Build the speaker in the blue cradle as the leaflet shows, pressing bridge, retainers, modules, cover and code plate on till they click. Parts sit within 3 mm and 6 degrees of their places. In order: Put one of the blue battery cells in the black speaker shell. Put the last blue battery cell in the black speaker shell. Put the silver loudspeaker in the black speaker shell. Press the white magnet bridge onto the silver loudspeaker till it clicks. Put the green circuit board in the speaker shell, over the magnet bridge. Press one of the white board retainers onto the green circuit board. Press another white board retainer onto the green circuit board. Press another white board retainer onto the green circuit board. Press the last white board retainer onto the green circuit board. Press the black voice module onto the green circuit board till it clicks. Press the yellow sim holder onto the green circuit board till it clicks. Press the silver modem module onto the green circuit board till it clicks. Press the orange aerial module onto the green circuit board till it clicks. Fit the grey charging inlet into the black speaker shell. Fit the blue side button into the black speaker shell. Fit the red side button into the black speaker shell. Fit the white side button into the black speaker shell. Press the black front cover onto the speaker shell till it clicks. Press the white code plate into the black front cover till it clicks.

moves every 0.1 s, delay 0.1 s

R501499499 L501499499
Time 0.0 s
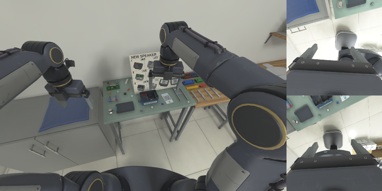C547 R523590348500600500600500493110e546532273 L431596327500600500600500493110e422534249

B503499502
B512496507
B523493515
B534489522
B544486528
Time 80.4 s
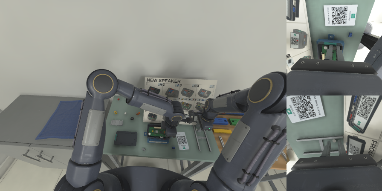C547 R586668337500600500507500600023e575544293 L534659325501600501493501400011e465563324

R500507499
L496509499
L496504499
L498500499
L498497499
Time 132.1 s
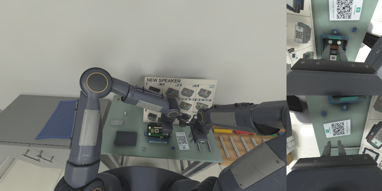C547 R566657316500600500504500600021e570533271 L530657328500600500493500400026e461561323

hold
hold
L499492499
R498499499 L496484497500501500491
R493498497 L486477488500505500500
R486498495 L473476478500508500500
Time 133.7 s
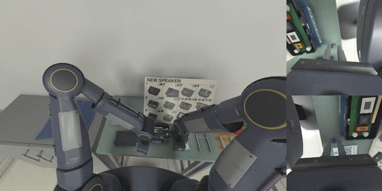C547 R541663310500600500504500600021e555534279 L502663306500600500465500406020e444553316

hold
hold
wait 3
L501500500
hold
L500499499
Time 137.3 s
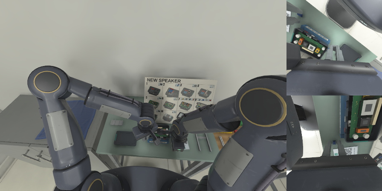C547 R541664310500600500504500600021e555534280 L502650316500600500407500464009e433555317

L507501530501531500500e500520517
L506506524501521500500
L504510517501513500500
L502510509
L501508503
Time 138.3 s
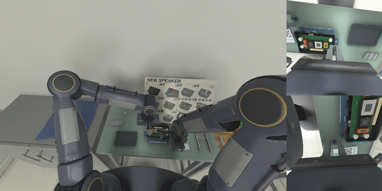C547 R541664309500600500504500600021e555534280 L506655330500600500400500507009e433567326

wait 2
R502502499500502500500 L500502500
R505505499500505500500 L500505500
R506511499500507500500 L500505500
R505514498500506500500 L500504499
R503512498500504500500 L500502498
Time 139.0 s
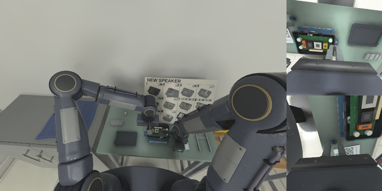C547 R542668309500600500511500599021e554535283 L506657330500600500400500507009e434568327

R501508499 L500501497
L499501497
L499501497
L500502499
L500503500
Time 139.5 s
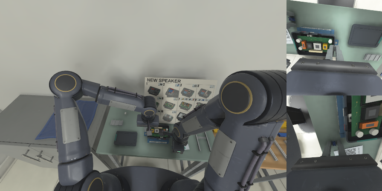C547 R543671309500600500514500599021e552537287 L506657330500600500400500507009e434568327

hold
R499500499
hold
hold
R500499499500500500479 L500502499500500500510
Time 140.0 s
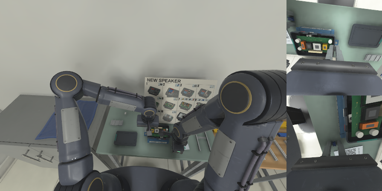C547 R543671309500600500513500599021e552537288 L506658330500600500400500506009e434568327

L500504499500500500506
hold
hold
R500500499
hold
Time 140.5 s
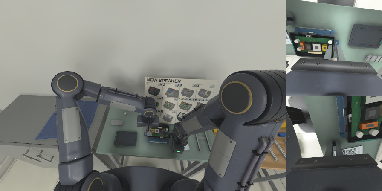C547 R543671309500600500513500599009e552537287 L506659330500600500400500506015e434569327

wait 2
R500493499 L500493500502500499500
R500487499500503500500 L498486504503497498506
R500482499501515500500 L488487516503487498500
R499479500500529500500 L477491530502475497500
R497477500500539500500e493491472 L469496538502463496500e474496487
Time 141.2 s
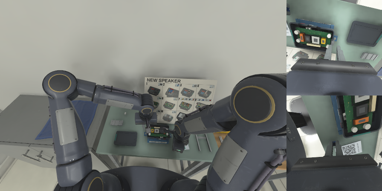C547 R543665309500600500529500596009e553535282 L502655335502600504400502493015e431565324

R496479501500543500500 L468498540502456496500
R494481501500545500500 L470500539501454495500
R493482502500547500500 L472500537501453494500
R491485502500547500500 L473501534501453494500
R490487502499546500500 L474502533500453494500e492499495
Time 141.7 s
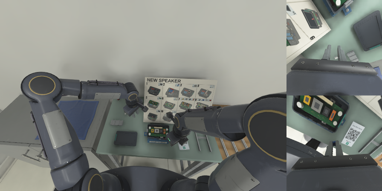C547 R540654310500600500590500543009e549530268 L486654356506599509439511422021e421562318

R489489503500546500500 L475502533500453493500e493502498
R487491504500547500500 L475503533500453492500e494503499
R486493504500547500500 L474503533499453492500
R485495505500547500500e464506494 L473505535499453491500
R484497505500547500500e462508494 L472506537498454492500
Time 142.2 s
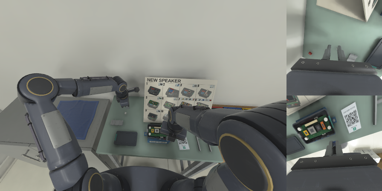C547 R533649313500600500591500458009e537531262 L472656375510598515524512404021e417563317

R483498505500547500500e462511495 L470508538497455492500
R483499506500546500500e463513496 L470509537497460493500
R483501505500544501500e463514497 L472509535497468495500
R483502505501540501500e466515497 L477508528498481497500
R484504505501533500500 L484506520500493499500
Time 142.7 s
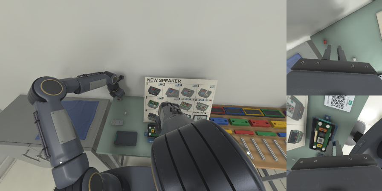C547 R524649316500600500527500404009e516537259 L456661395511598516583500444021e417570322

R486506504500525500500 L489504513500498500500
R489508503500517500500 L494503508
R493508502500508501500 L497501505
R497508500 L498500503
R500506499500500500500
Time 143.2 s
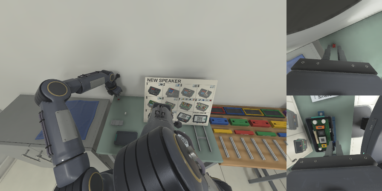C547 R517653318500600500493500400009e504544259 L452664401511598516585500447021e417576325

R500504499
hold
R501500499
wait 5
R502500499 L502498498
R503500499
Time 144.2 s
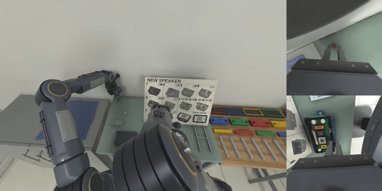C547 R517655318500600500494500400009e504544261 L451664401511598516584500447021e417576325

hold
R501499499
hold
L501500499
R500503499 L501503499501499500500
R500506499 L501507499501498500500
R500505499 L501511499500498500500
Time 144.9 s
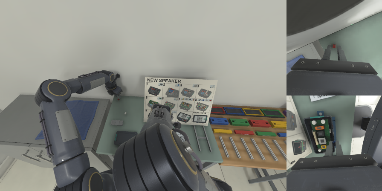C547 R517655319500600500494500400009e504544261 L452664401511598517585500447021e417576325

R500503499 L501513499
R501501499 L501511499500499500500
R502501499 L501507499
R503501499
hold
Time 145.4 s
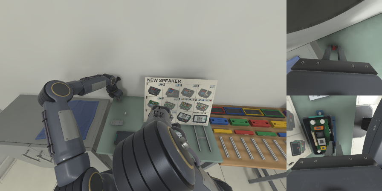C547 R517657319500600500494500400009e503545263 L452670401510598517586500449021e417578327

R501502499 L500499499
R500503499
hold
hold
hold
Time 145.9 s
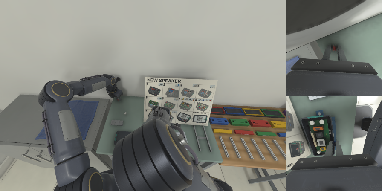C547 R517658318500600500494500400009e503545263 L452671401510598517586500449021e417579327

R501502499500500500510 L501499499500500500479
R501504499500500500506
hold
hold
hold
hold
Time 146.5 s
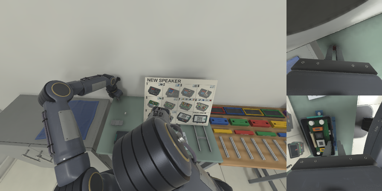C547 R517659318500600500493500400015e503546264 L452671401510598517586500449009e417579327

R500500499
hold
hold
hold
R501493499 L501492499499500503500
R504487500500499500500 L501485496498498505500
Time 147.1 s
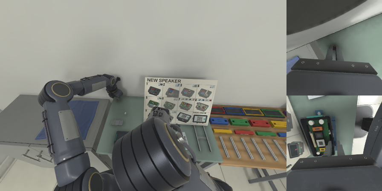C547 R517659318500600500494500400015e503546264 L452671401510598517586500449009e417579327

R515487504500491500500 L506480483497493504500
R528490509500481500540 L513478468497487503500
R539494513500470501540 L520481454497480503500e509466481
R545497515500462501540 L526485444497473502500
R545499516501457500540 L528489440497468501500
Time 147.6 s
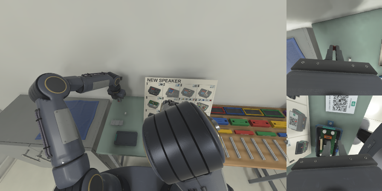C547 R530654323499600500527500404030e513540269 L458661386500599513596504471009e422566321

R543500515501456499531 L529491440497465501500
R542500514500455499500e540496523 L531493441498461501500
R541501514500456500500e539498521 L533493443499460502500
R541502514500458500500 L535493444501460502500
R541502515500460500500 L537494446502459502500
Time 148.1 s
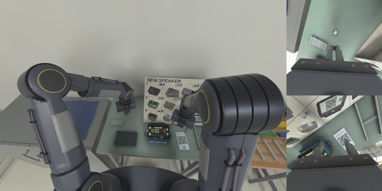C547 R553654332500600500589500455069e537536282 L474656355490599507592506539009e435549310

R540502514501466500500 L540494447502459502500
R536503512501474500500 L542494451502461503500e535492491
R528502510500484499500 L546494454503462503500e539495493
R520502507500493499500 L548495458504466503500e542498492
R513501504 L553496464504469501500
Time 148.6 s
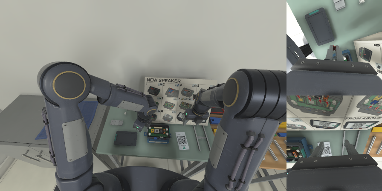C547 R572656339500600500600500502069e554538289 L497653328481598503542506591009e454542303

R508500502 L555497472504474500500
R504500501 L550498482504482499500
R502500501 L544500490503489499500
L534501496501494499500e530508495
L525502499e523507496
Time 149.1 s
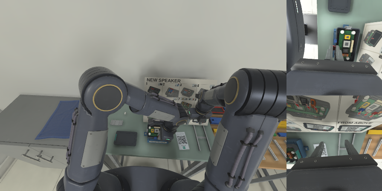C547 R575656340500600500600500503069e556539291 L523653317480598502507500600009e476544299

L515502500
L508503500
R499499499 L503503500
L501503500
hold
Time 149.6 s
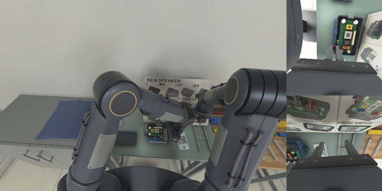C547 R575656340500600500600500503069e556539291 L530654317480598501506500600009e484547298

L499500499
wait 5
R498499499 L497500500
hold
R498499499
hold
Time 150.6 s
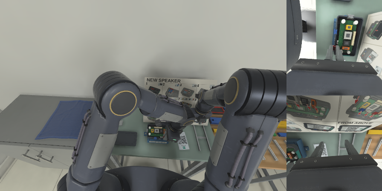C547 R575656340500600500600500503069e556539291 L529655318480598501507500600009e484547298

hold
L499502499
L499504499e506501497
L499505499e507500495
L499503499e506500496
L499502500e504501498
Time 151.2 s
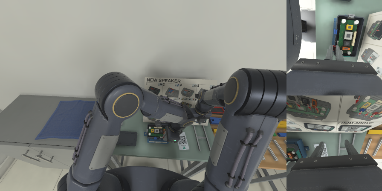C547 R575656340500600500600500503069e556539291 L529656318480598501506500600009e485547297

L501500500
L501500499
L501500498
L500501499
L499502499
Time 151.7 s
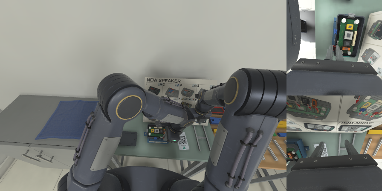C547 R575656340500600500600500503069e556539291 L530657318480598501506500600009e487548296

L499502499
hold
hold
hold
L499502499500500500510
L499504499500500500506
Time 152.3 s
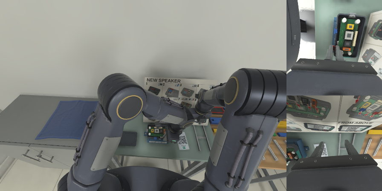C547 R575656340500600500600500503069e556539291 L530658318480598501507500600009e487548297

hold
hold
hold
hold
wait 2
L500492500500500498500
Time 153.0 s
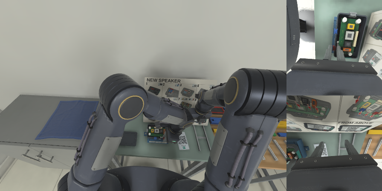C547 R575656340500600500600500503069e556539291 L530659318480598501507500600015e487548297

L498485501500501496506
L487482509499508496500
L475482520497516496500
L461486532495527496500
L453491539495537496500
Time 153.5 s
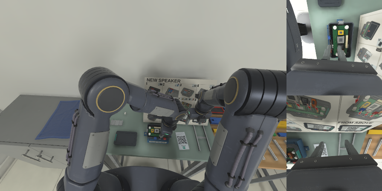C547 R575656340500600500600500503069e556539291 L522651324487599501524502597021e477544298

L450495541496543496500
L450498541496546496500e448506519
L451502540496548496500e450511519
L452505539497548496500e455513516
L451510539499545496500e459516515
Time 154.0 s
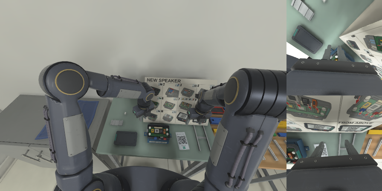C547 R575656340500600500600500503069e556539291 L496651347496600500588504547021e450546308

L452515539499542496500
L457518535499534498500
L464519529500524500500
L474517521501514500500
L481513514501506500500
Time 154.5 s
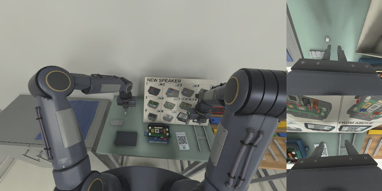C547 R575656340500600500600500503069e556539291 L474660366500600499599500487021e432556316

L487509509
L493506506
L496503503
L498501501
L499500500
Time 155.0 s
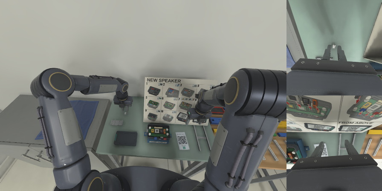C547 R575656340500600500600500503069e556539291 L468664370500600500599500484021e429559319

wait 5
R501500499 L501499499
hold
hold
hold
L500502497500501500500
L500506494500502500500
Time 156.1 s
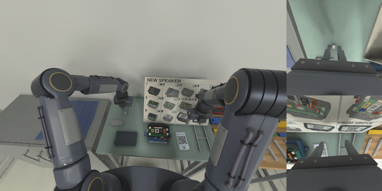C547 R575656340500600500600500503069e556539291 L469664370500600500599500484021e430560319

L499512494
L499514495500501500500
L499512497
L499507498
L500503499
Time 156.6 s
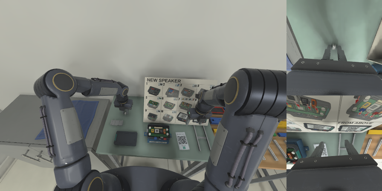C547 R575656340500600500600500503069e556539291 L468670368500600500598500482021e430561321

hold
hold
L500499499500500500479
hold
hold
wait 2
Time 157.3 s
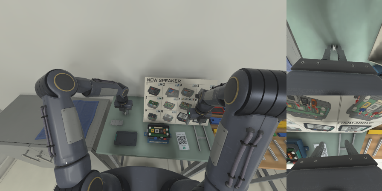C547 R575656340500600500600500503069e556539291 L468671368500600500598500482018e430562321

hold
hold
hold
L500493499
L502485498500498500500
L511476490500490500500
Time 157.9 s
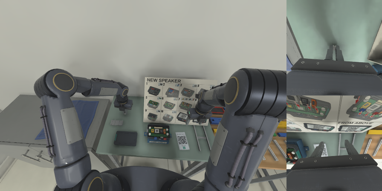C547 R575656340500600500600500503069e556539291 L468669368500600500598500482009e430561321

R500499499 L521471480500480500500
L533474469500469500500e518477483
L541481462500460500500e525479485
L544486459500455500500e530480485
L542490461500454500500e532483485
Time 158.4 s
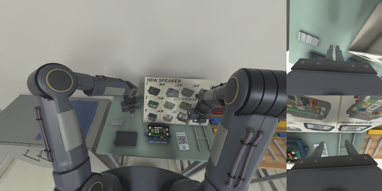C547 R575656340500600500600500503069e556539291 L484657354500600500594500534009e437551312

L542491462500453500500e533486485
L542492462500454500500
L543494460500455499500
L543495459500458499500
L540497462500465500500
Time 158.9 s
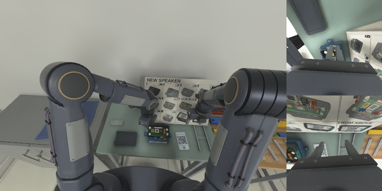C547 R575656340500600500600500503069e556539291 L507653333500600500536500593009e455542303

L534499468500476500500
L526501476500487499500
L518502483
L511503489
L506503493
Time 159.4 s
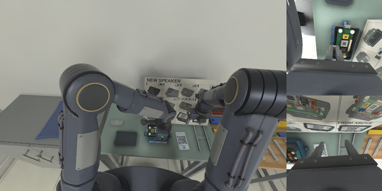C547 R575656340500600500600500503069e556539291 L522653319500600500506500600009e470540296

L502503496500500500500
L500502498
L499501500
L499500500
hold
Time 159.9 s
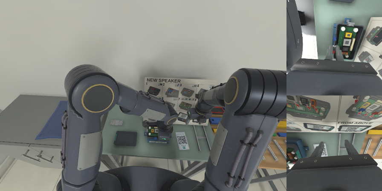C547 R575656340500600500600500503069e556539291 L523655318500600500506500600009e472541296

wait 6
L498503499
L497506499
L498505499
L499503499
L500502499
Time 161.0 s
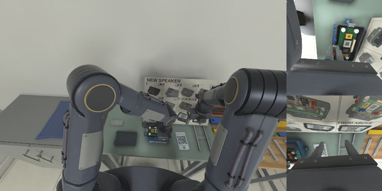C547 R575656340500600500600500503069e556539291 L523657318500600500506500600009e473542297

L501501500
L501501499
L501501499
L499501499
L499502499
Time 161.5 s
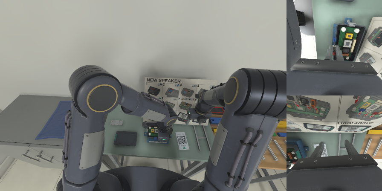C547 R575657340500600500600500503069e556539291 L523657318500600500506500600009e473542297

L498502499
hold
hold
hold
L499502499500500500510
L499504499500500500506
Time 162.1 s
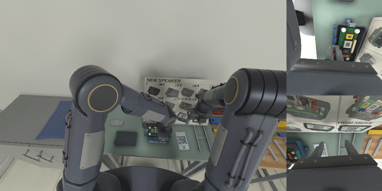C547 R575656340500600500600500503069e556539291 L523658318500600500506500600009e474542297

hold
hold
L500500499
hold
hold
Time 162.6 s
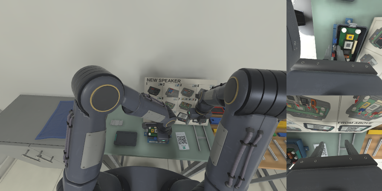C547 R575656340500600500600500503069e556539291 L523659318500600500506500600015e474543298

hold
L499492499
L496485500500500500540
L484480501500500500540
L468481502500500500540e466489494
L450485504500500500540
